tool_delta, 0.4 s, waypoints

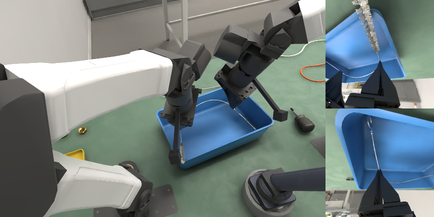R 168 444 387, -26 92 29, -74 0 -67, 2. L 5 440 317, 9 91 40, -96 -3 29, 0. Camera 500, -8 74 66, 99 10 0

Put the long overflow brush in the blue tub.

R506496530494517499499 L508507529510515500500
